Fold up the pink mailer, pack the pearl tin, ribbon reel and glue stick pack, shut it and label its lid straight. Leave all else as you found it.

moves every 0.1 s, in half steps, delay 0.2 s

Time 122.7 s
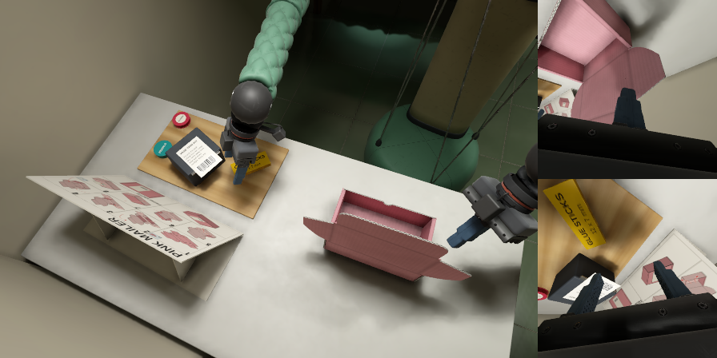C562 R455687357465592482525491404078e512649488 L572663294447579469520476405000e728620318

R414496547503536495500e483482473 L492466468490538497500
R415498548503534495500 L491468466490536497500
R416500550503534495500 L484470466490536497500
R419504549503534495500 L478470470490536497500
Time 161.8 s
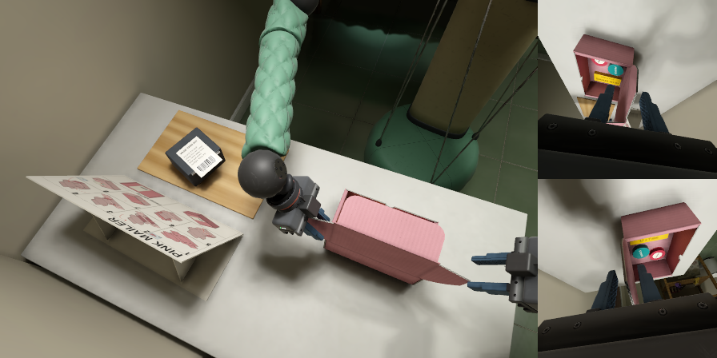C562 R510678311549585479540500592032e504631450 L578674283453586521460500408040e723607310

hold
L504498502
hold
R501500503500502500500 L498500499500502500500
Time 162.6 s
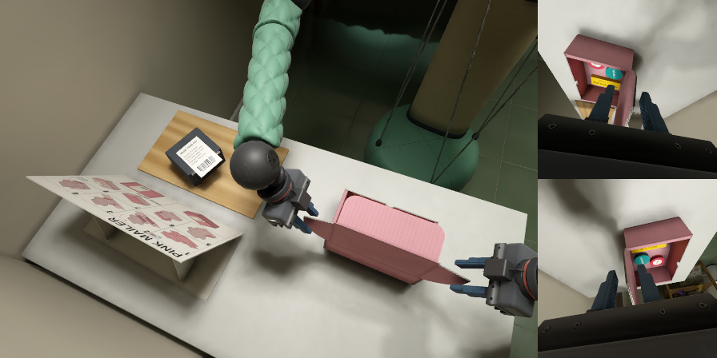C562 R507677313546586479541500591032e504630451 L575677282453586522458500409040e720607310

hold
hold
R501498503500500500468 L501496503500500500460
hold
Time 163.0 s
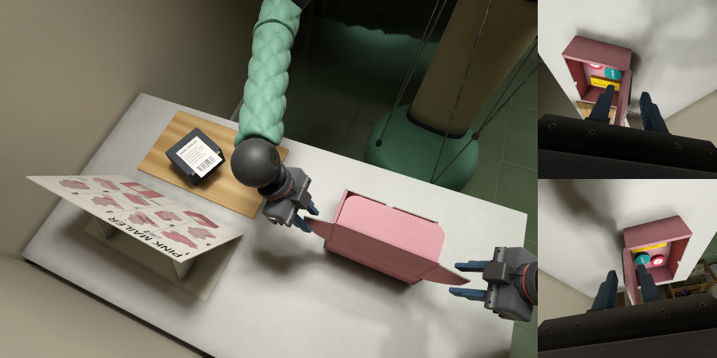C562 R507677314545586478543500590032e503631452 L575677281454586522457500410040e719607309

hold
hold
hold
hold
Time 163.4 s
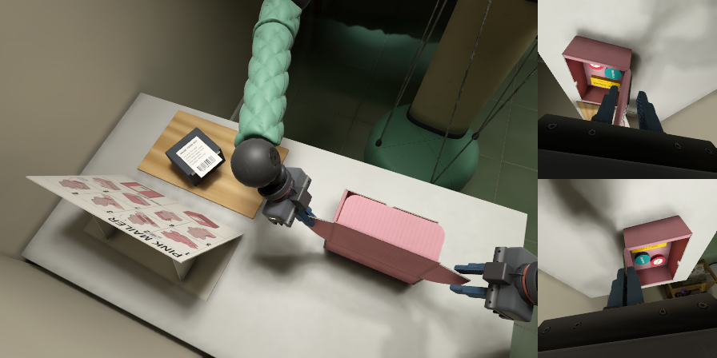C562 R507677314545586479543500590002e504631452 L575677281454586522457500410008e719607309

hold
hold
R501498503500504500500 L500496504500498500500
R502498508500516500500 L502496508500484500500
R507498513498530499500 L504496514500470500500
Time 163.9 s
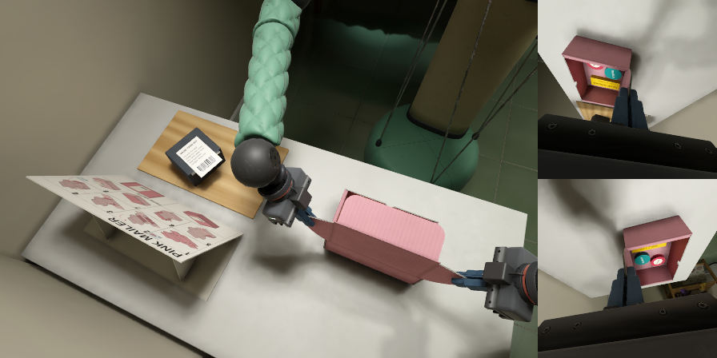C562 R507677314545586478544500590002e504631452 L575677282454586522458500409002e720607309

R511498517498538499500 L506496519500462500500
R512498516500538500500 L506498519500462500500
R513498514500540500500 L503498520502462501500
R512498511500540500500 L500498516500462500500
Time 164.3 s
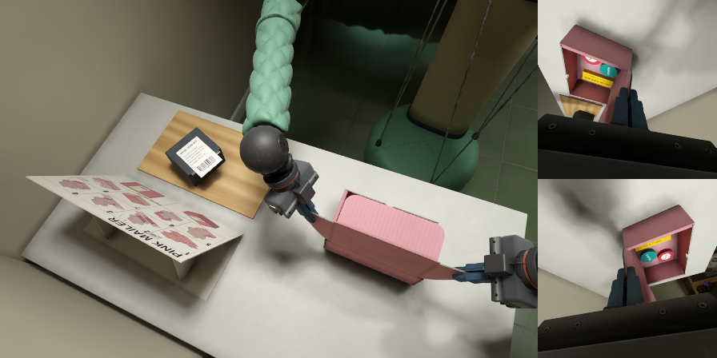C562 R509677317538586467565500576002e504635461 L576677285450586509482500402002e725607311

R512498511500538500500 L498498517500462500500
R513498509500536500500 L499498518502462501500
R516498509500538500500 L499498518500462500500
R516498509500538500500 L498498517500462500500
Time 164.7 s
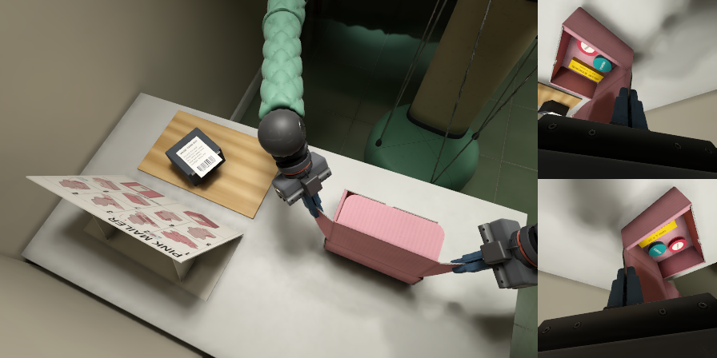C562 R511677319527586457584500554002e506640469 L576677288449586494511500401002e728610313

R516498509500538500500 L495498518500462500500e479524509
R517498507500538500500 L493496517500462500500
R515498506500536500500 L493498517500462500500
R516498504500536500500 L493500517500464500500
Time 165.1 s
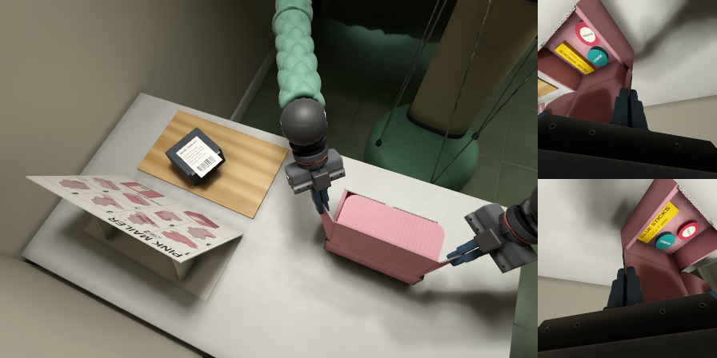C562 R515677320513586451597500526002e510645473 L575677291453586479540500408002e726615315

R518500505497536501500 L491500516499464502500
R520500506495538502500 L493500517496462503500
R520500506492536502500 L494500520495464504500
R520502506489534503500 L494502520493466505500
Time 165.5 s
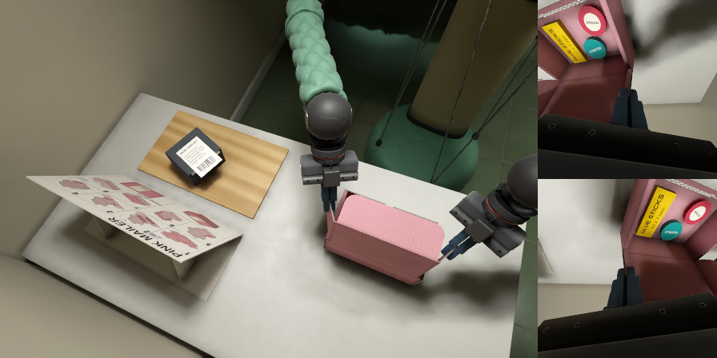C562 R518677321498586448600501497002e516651475 L573677295460585465565499424002e722623319

R520504506486534504500 L493504521489466508500e464538524
R520506506485534503500 L493506521488466509500e468538526
R520508509482532504500 L493508521486468513500
R519512510477528506500 L495510522483472514500
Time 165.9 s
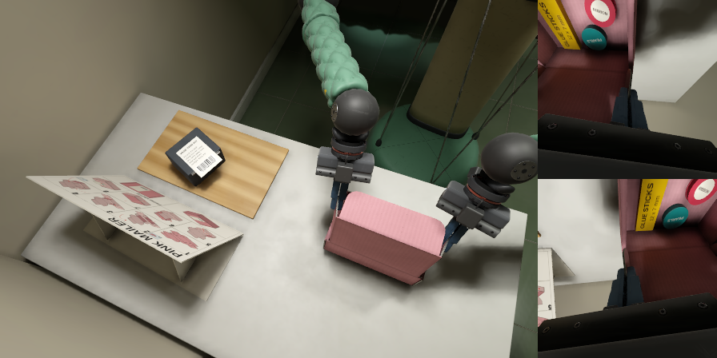C562 R522678322481580443596502471002e527659477 L572678299467580449583498444002e716631325

R518514512473522508500 L499512522478478515500
R517518516469518511500 L503518524474482518500
R515522519466510513500e551530548 L506520523470490518500e503534533
R511524517466502516500 L507522520467498519500e510526528
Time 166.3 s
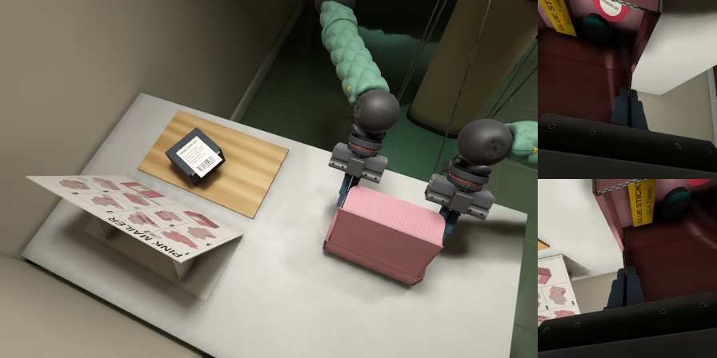C562 R526682325466567434589499453002e540668485 L571682303469566431592501460002e714641333

R508526515465500518500 L509526516466500516500e510526528
R508528515465500518500 L508528515465500518500e506528531
R508528515465500518500 L508530515465500518500e502528530
R507526513469502515500 L507526513468500517500
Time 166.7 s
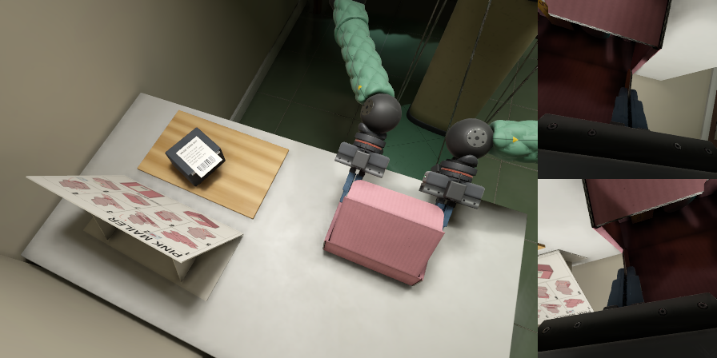C562 R528687328459542419588497453002e552673498 L573688306463542417592503461002e717647339

R505518507481502510500 L504516509481500510500
R503506504 L502506505494500503500
R499498502500500500500
hold
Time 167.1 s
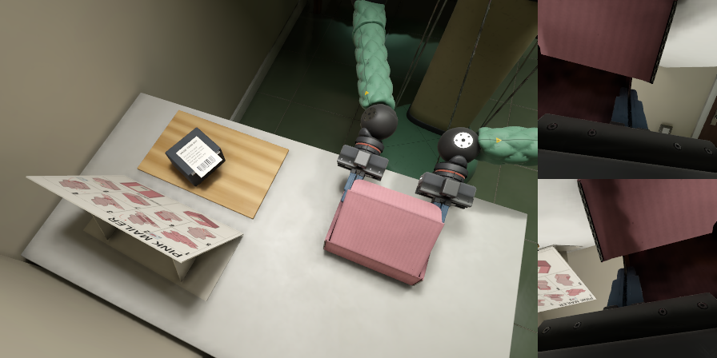C562 R529691330456527414589497454002e566678502 L574691308461526412592504460002e718650343

L501498503499500502514
hold
hold
hold
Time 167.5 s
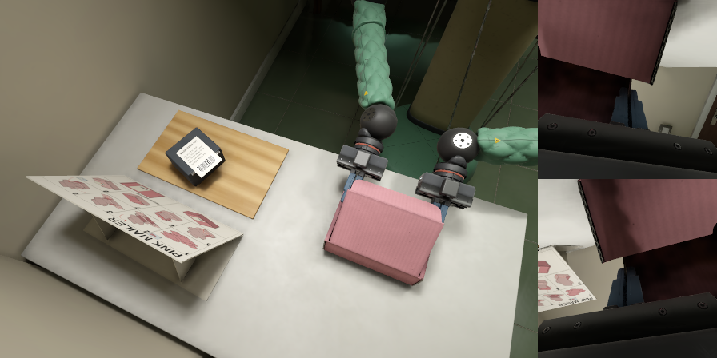C562 R528691330456527414589496454002e566678503 L574692308461526412592504460016e718651344

L503494506
L520484538
L541474567501502498500e532502508
L565468549512504491500e556480489
